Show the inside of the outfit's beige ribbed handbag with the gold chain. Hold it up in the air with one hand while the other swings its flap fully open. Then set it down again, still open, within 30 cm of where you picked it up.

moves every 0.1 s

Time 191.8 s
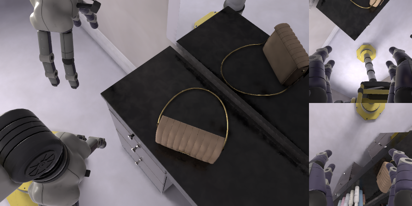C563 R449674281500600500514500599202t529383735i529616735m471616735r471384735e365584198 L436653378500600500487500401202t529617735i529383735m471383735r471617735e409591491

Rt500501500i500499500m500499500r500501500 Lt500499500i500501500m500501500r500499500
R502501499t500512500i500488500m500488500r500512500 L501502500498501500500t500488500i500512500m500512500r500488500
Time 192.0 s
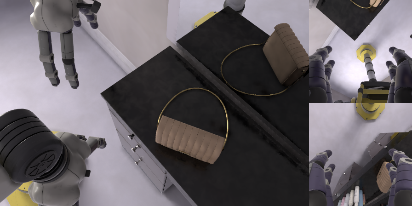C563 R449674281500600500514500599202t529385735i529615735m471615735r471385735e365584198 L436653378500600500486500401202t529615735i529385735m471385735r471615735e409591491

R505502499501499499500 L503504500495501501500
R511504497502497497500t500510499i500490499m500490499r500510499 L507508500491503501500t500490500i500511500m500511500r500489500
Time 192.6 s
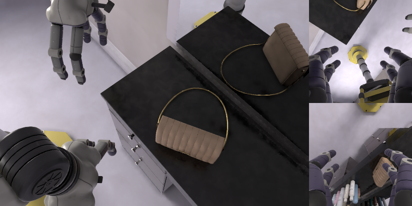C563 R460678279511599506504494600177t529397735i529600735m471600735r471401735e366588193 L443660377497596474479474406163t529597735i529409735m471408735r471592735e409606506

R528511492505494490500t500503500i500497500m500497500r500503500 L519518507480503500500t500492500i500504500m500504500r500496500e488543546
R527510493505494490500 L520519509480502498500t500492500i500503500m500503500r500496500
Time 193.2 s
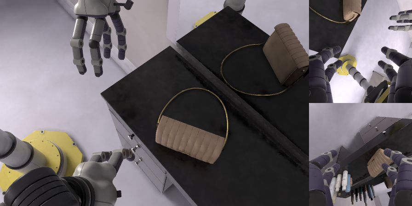C563 R478683275527594518488485598169t529402735i529597735m471597735r471403735e365599184 L456671382502580440470443424143t529586735i529418735m471418735r471582735e400632530

R525510494505494490500e496517485 L520526513482500490500t500500499i500496499m500496499r500504499
R524510496505494490500 L518526510483500489500
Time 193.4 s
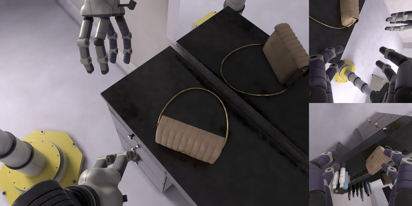C563 R483685275532592523482482597169t529402735i529597735m471597735r471403735e365603181 L460676384507572431465437431138t529583735i529420735m471420735r471580735e394640537

R523510495505494490500 L517527508484500488500r500513499e469533529
R522509495505494489500 L514525504485501487500e472526523
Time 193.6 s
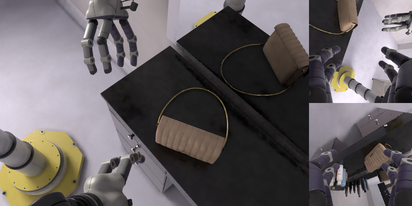C563 R487687274535590526478481596169t529402735i529597735m471597735r471403735e365606179 L462680385510566426460434436148t529587734i529413734m471413734r471587734e388647543

R522510495505494489500 L512524501486501487500i500499500m500499500e474526521
R521510496505494490500 L510522498487500486500
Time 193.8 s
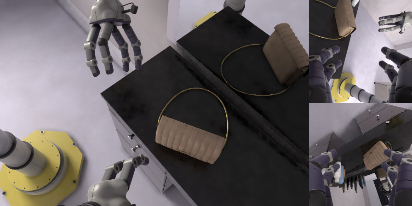C563 R491689273540587530472480594169t529402735i529597735m471597735r471403735e365611176 L465685384515558420453433443150t529587734i529412734m471412734r471587734e384652547

R522508498505494490500 L510519495487499485500
R520510497505494490500 L508517492487498485500
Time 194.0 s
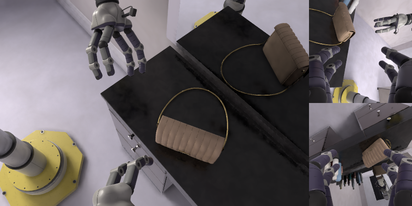C563 R497691273544582536465479591169t529402735i529597735m471597735r471403735e365615173 L468689383522546414444434450150t529588734i529412734m471412734r471588734e380657549

R519510497505494490500 L507514489487498485500
R518509498505494490500 L507511487487497486500
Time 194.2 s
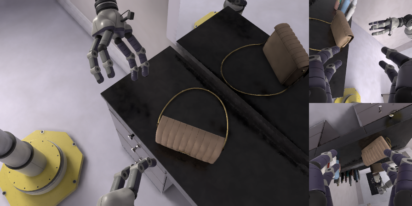C563 R501692273548578541459478589169t529402735i529597735m471597735r471403735e365620171 L470691380527537411437437455150t529588734i529412734m471412734r471588734e378661550

R518509498505494490500 L508509485488496486500
R518509499506494490500 L509507483488494486500
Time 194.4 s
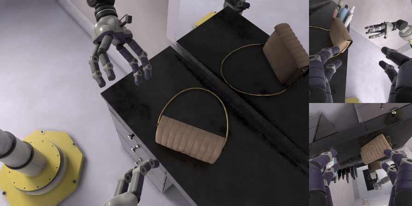C563 R505694273550573546453479586169t529402735i529597735m471597735r471403735e365625169 L472692377533526409432440458150t529588734i529412734m471412734r471588734e378665550

R517509499506494490500 L511505482488493486500
R516509499505494490500 L512505482489491486500
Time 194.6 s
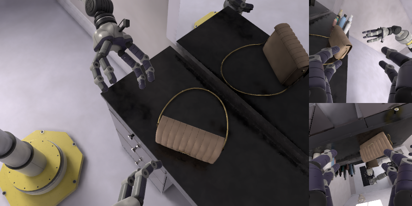C563 R508696273552569551448479583169t529402735i529597735m471597735r471403735e365631167 L475693373539516409428444459150t529588734i529412734m471412734r471588734e379669549

R516509500505494490500 L514505481489490487500
R516508500506494490500 L514503479490488488500
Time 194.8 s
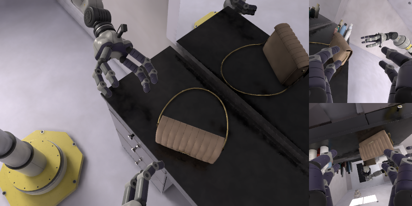C563 R512697274554564555443480580169t529402735i529597735m471597735r471403735e366636166 L478693369546506412426447458150t529588734i529412734m471412734r471588734e383670547

R515509500506494490500 L517508481492486490500
R514509501506494490500 L519510482495484491500
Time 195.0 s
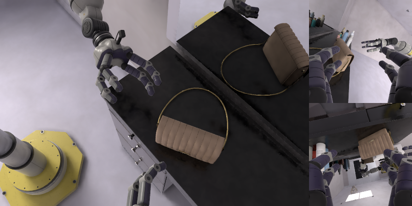C563 R515698274555558560438481576169t529402735i529597735m471597735r471403735e366643165 L482693366555497416427451454150t529588734i529412734m471412734r471588734e389667543

R514509501506494490500 L520514482497483492500
R514509501506494490500 L520517481500481494500
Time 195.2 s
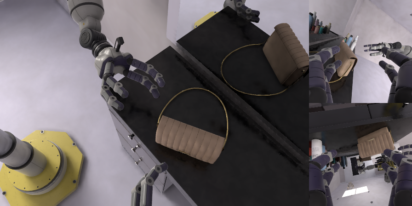C563 R517700275555554564434482573169t529402735i529597735m471597735r471403735e367651165 L486695363562493421429453448150t529588734i529412734m471412734r471588734e397668537

R512508502505494490500 L518521480502481496500
R511508502506495490500 L515524479504481497500
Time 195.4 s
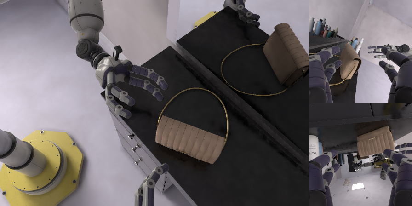C563 R520701275555549568429484569169t529402735i529597735m471597735r471403735e368658165 L490699360571492430434456439150t529588734i529412734m471412734r471588734e406670528

R511508503506495490500 L512526480506481498500e543509448
R511509504506494490500 L507527479509482500500
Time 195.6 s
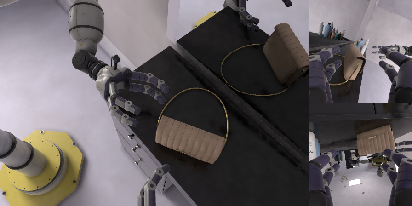C563 R523703276555541573424487564169t529402735i529597735m471597735r471403735e369667166 L494706356581494441444461427150t529588734i529412734m471412734r471588734e414672519

R511509504506494490500 L503528479511483501500
R510506505506495490500 L499526479512484501500
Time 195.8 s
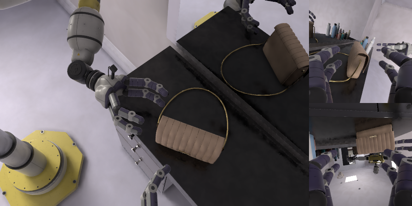C563 R525704277553535577420490560169t529402735i529597735m471597735r471403735e370675168 L495711352587498450452467418150t529588734i529412734m471412734r471588734e421673508

R508507505505495490500 L495526480513486501500
R508508506505495491500 L491524479514487502500
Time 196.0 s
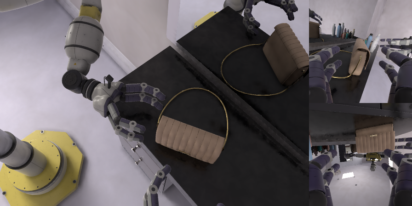C563 R526705278552529580417494556169t529402735i529597735m471597735r471403735e371682171 L494717349591503458460475412150t529588734i529412734m471412734r471588734e427675497

R508508505506495491500 L489522481514487502500
R507506506506495492500 L486519482515488502500
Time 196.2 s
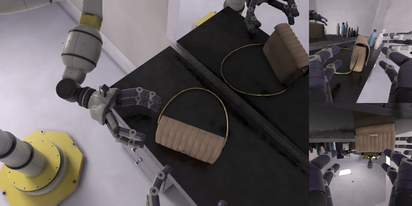C563 R528706280550523583415497552169t529402735i529597735m471597735r471403735e373689174 L491721345594508466468484407150t529588734i529412734m471412734r471588734e432677487

R505506505505496493500 L483517483515489502500
R504504505503498495500 L484511486512491501500e514499448
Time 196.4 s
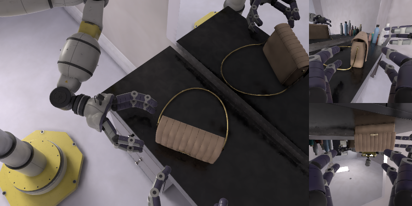C563 R529707280548519586413499549169t529402735i529597735m471597735r471403735e374695177 L488725343596512473474494404150t529588734i529412734m471412734r471588734e436678476

R503503505 L487507489509494501500e511491458
R503502504 L493503494505496501500e507490474
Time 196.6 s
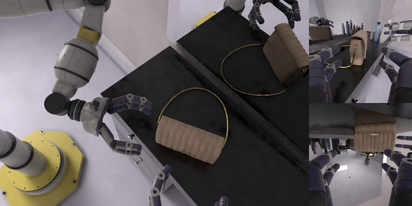C563 R529707281548518586413500548169t529402735i529597735m471597735r471403735e375697179 L486725341596512477477498403150t529588734i529412734m471412734r471588734e438676467

Le503495488
R500500501
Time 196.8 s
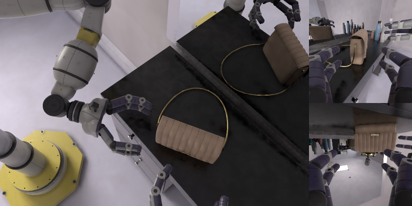C563 R530708282548518586413500549169t529402735i529597735m471597735r471403735e375697179 L486726341597513479479500402150t529588734i529412734m471412734r471588734e439675465

R500499500500500500500
R500500500
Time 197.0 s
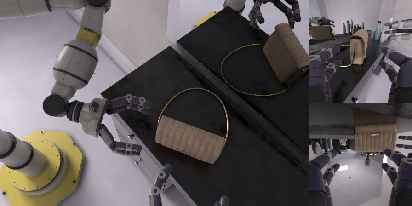C563 R529708282548518586413500549169t529402735i529597735m471597735r471403735e375697179 L486726341597514479479500402150t529588734i529412734m471412734r471588734e439675464

Lt500498500i500502500m500502500r500498500
L504503500t500494500i500505500m500505500r500494500
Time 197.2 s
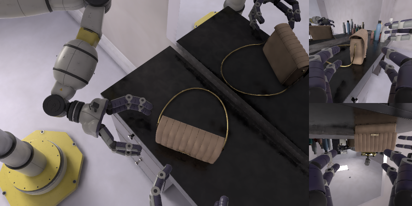C563 R529708282548518586413500549169t529402735i529597735m471597735r471403735e375697179 L486726341597514479479500402148t529586734i529413734m471413734r471587734e439675464

L511508500i500505500m500505500
L521514500i500506500m500506500r500494500
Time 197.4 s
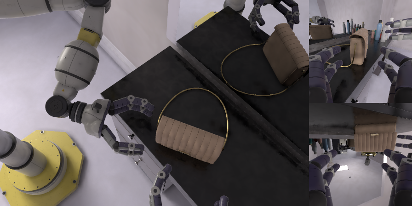C563 R529708282548518586413500549169t529402735i529597735m471597735r471403735e375697179 L489728341597514479479499402140t529582734i529417734m471417734r471583734e439675465

L529517499i500506500m500506500r500494500
L535518497501501500500t500499500i500506500m500506500r500494500
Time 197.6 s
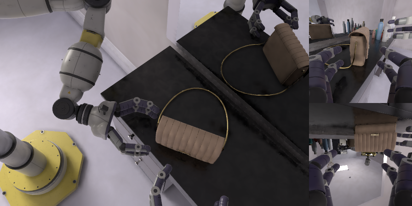C563 R529708282548518586413500549169t529402735i529597735m471597735r471403735e375697179 L495732341597514480479500402136t529582734i529421734m471421734r471579734e439677465

L538516494t500498500i500506500m500506500r500494500
L538512490t500496500i500506500m500506500r500494500
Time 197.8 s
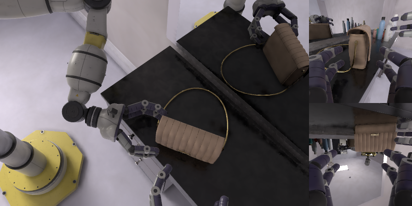C563 R529708282548518586413500549169t529402735i529597735m471597735r471403735e375697179 L503735339597513480479501402131t529581734i529424734m471424734r471575734e439677464

L537507488t500496500i500506500m500506500r500494500
L535504487t500496500i500505500m500505500r500494500
